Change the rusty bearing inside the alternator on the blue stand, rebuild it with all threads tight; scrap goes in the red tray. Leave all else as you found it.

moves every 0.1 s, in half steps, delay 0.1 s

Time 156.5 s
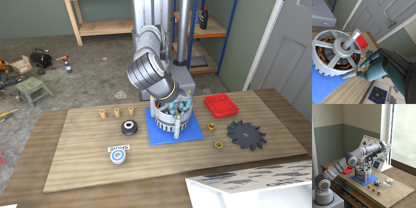C542 R514598353500600500590500543007t513525604i513553605m505538553e494564416

Rt500498500m500500505
Ri499501500m500500505
Rm500500502
Rm500500502
R499498498i500501500m500500502
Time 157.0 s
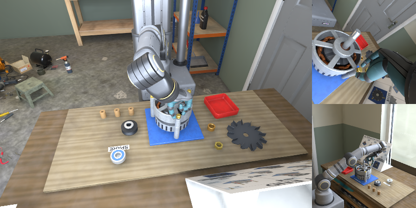C542 R514598353500600500590500543012t513522604i513556605m506537558e494564416

R499496498
R500480500500502500500m500500502
R498456501500506500500
R496442505500526500500m500500502
R491438511500552500500
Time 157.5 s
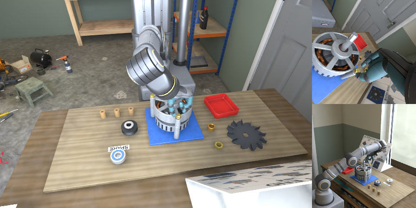C542 R514594353500600500591500542012t513522604i513557605m506537560e494565415

R486442518500576500500
R482446523500598500500m500500501
R479450525500614500500
R478454528498628501500
R477458529498634501500
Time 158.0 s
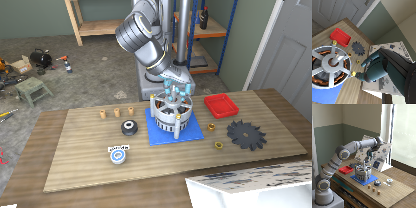C542 R511583357500600501599500484012t513522604i513557605m506537562e493547432

R475468530498636501500
R475476530499636498500
R475486530499636498500
R475492530497636500500
R473496532498636501500
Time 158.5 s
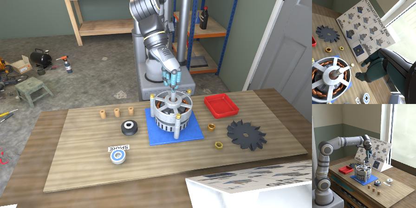C542 R507577363500600501544501410012t513522604i513557605m506537562e498534460

R471498536498636501500
R466504542498634501500
R459514549498634504500
R454538553498626504500
R456562552498616504500
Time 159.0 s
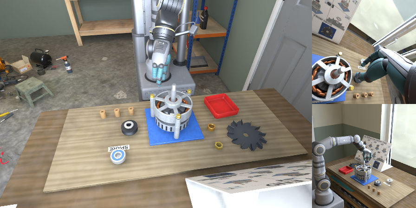C542 R500579372501600501454501411012t513522604i513557605m506537562e501534473

R460574544500598503500
R469568535501578502500
R479548522501552502500
hold
hold
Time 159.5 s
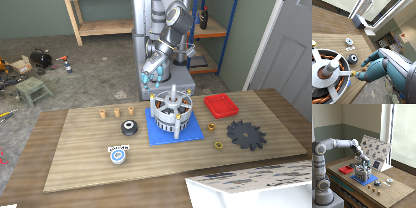C542 R494591379500600500413500451012t513522604i513557605m506537562e503534472

hold
hold
hold
R499510498500520500500
R499520498500542500500
R499530498501556502500
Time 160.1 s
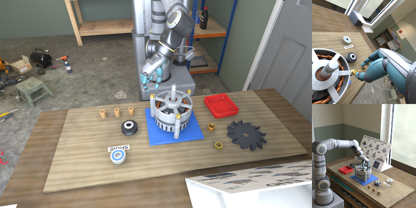C542 R493592380500600500409500458012t513522604i513557605m506537562e502534471

R500532500501558502500
R500530500500542500500
R500528500500524500500
hold
R499510498
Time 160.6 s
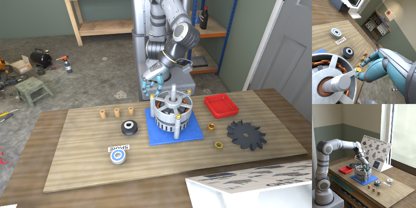C542 R494598380500600500401500487012t513522604i513557605m506537562e501534461

hold
hold
hold
R499500498500504500500t500502500i500497500
R499500498500508500500t500505500i500495500
Ri500495500
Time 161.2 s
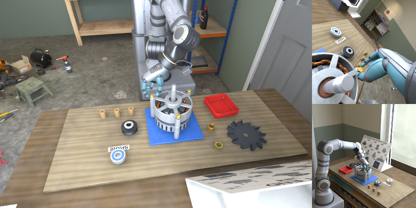C542 R494599380500600500401500488011t513523604i513556605m506537562e501535460

Rt500504500i500495500
R500500500500498500500t500504500i501495500
R500500500500494500500t500504500i501495500
R498500501500488500500t500501500i500498500
R499500498502476499500t500504499i501494498
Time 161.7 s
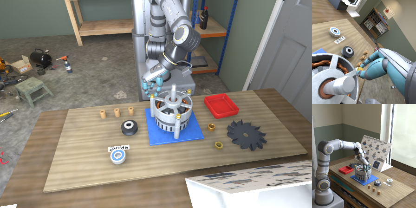C542 R494599380499600500401499489003t513528605i513551606m506537562e501535459

R499500498502438499500t501509497i502489496m500500497
R499498498500394497500t501512496i502487495
R499498498500360497500i502488495
R499498498499348498500t500512496i502487495m500500497
R500498497497352500500
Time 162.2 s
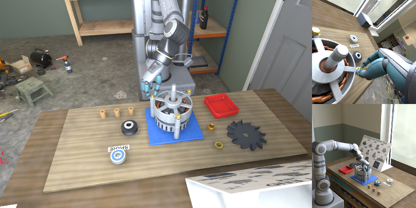C542 R494599380501600502423502436002t514529604i513550605m506537559e502534471

R500498497497360500500m500500497
R500498497497366500500
R500498497497370500500m500500498
R500498497497368500500
R500498497499362498500m500500498
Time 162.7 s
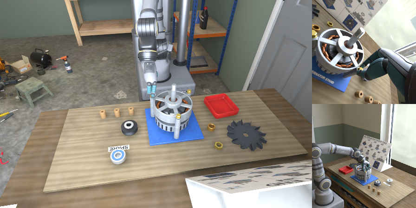C542 R494599380500600502508502400002t513529604i513550605m506537556e496534481

R500498497499354498500
R500498497498346497500
R500498497495342496500m500501498
R500500497496340495500
R500500497498344497500
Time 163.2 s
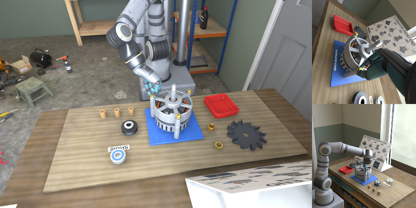C542 R494599380499600501590501455002t513528604i513549605m506538553e497534462

R500500497500382497500
hold
R500500500502472499500
hold
hold
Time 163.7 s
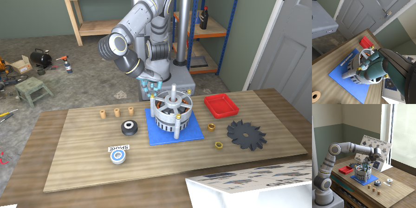C542 R494599379500600500599500517003t515528605i514548605m506538552e501540442

hold
R499500498503510500500t499507498i501494498
R499500498503524500500t500501500i500499500
R500498500501566502500t500499500i500501500
R500496500498606501500t500499500i500502500
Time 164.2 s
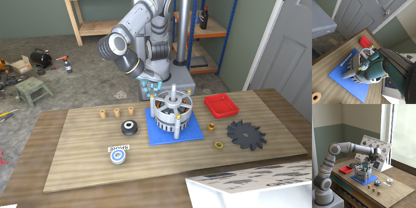C542 R494599379500600500599500510004t515527605i513549605m506538552e501540442

R498494501500638500500t500498500i500502500
R498492501500650500500t500498500i499503500
R500494500500654500500t500496499i499505500m500500502
R499496498500652500500m500498504
R499496498496646501500t499498500m500499507
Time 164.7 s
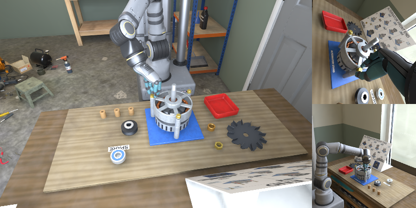C542 R494598380499600502567502425010t514523605i513554605m506538553e495534467

R498496497494638502500i500502500m500499503
R499496496495634504500m500498504
R499496496495632504500m499499503
R498496497497632502500
R498500497498640504500
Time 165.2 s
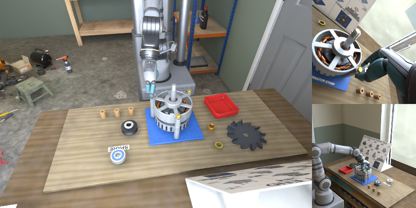C542 R494598380501600502478502403012t513522605i513557605m505535560e497534482

R496502498498648504500m500501501
R498504497498656504500m500501501
R496504498497646507500m500501501
R498502497499604506500m500501501
R497502500499558506500
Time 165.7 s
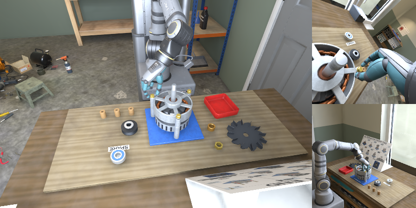C542 R494599380502600501406502466012t513522605i513557605m505536562e502534468

Rm500500501
hold
R499500498
Rt499502500i500499500
R499500498502506499500t499506500i500495500
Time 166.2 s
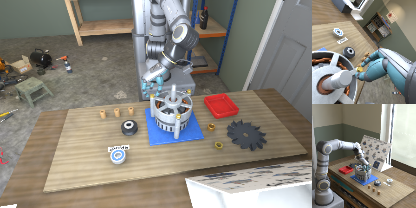C542 R493599380500600500402500482012t513522605i513557605m505536562e501534461

R499500498502518499500
R499500498500520500500t500506500i500494500
R499498498500516500500t500506500i500494500
R499500498500506500500t501506500i501494500
R499500498500496500500t501503499i501497499
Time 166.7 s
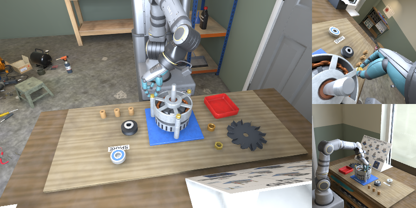C542 R494599380500600500400500491003t512528605i513551606m505536563e501535459

R499500498500490500500t501508497i501493497m500500499
R499500498500484500500t502512495i502489495m500500497
R499500498500454500500t502514495i502487495
R499498498499410498500m500500497
R499498498500372497500t501513496m500500497
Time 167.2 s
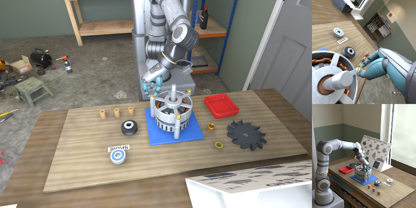C542 R494599380500600501403500477001t513529605i513550605m505537560e501534461

R499498498500350497500
R500498497500348500500m500500497
R500498497497354500500
R500498497496364501500
R499498496497368500500m500500498
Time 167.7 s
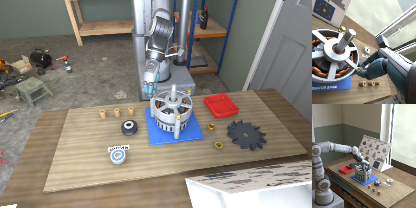C542 R494599380501600502466502406001t512530604i513550605m505537556e502534480

R499498496497370500500e442502481
R500498497499366498500
R500498497499358498500m500500498
R500500497498350497500
R500498497496342498500
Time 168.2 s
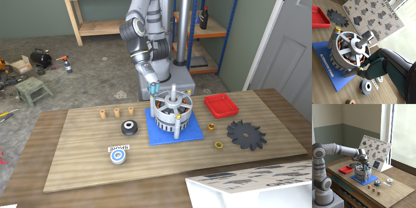C542 R494599380499600503555503416001t512529605i513550605m505537554e492534475

R500498497495340496500
R500500497498338497500
R502500499499364496500
R502502499502412496500
R500500500
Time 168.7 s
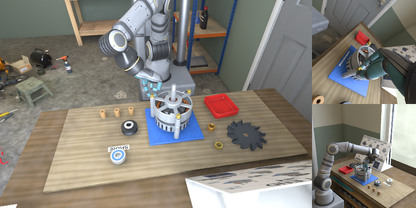C542 R494599379499600499600501506002t514528605i513549605m505537553e502539446

hold
hold
hold
R500500500501508502500t500511496i501492497m500501500
R500500500501524502500t500504499i501497499m500501500
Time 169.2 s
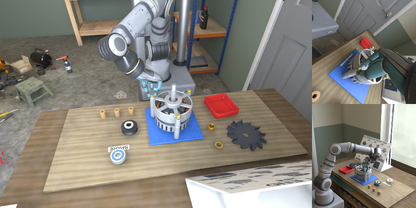C542 R494599379500600500599500517002t514528605i513549605m505537553e502541441

R500498500501564502500t500499500i500501500m500499500
R500496500501606502500t500499500m500499500
R500494500500638500500t500499500i499502500
R498492501500652500500t500498500i499503500
R497494500499654498500t501495499i500506500m500500501
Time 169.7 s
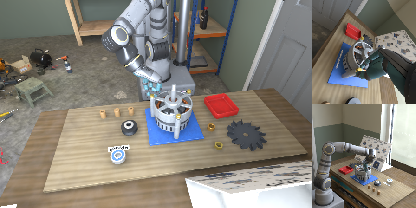C542 R494598379499600501592501460006t513525605i513551605m505537553e500536454

R499496498499652498500m500500503
R498496497496646501500t500497499
R498496497497640502500t499500500m500500507
R498496497495634504500m500500505
R498496497495632504500m500500502
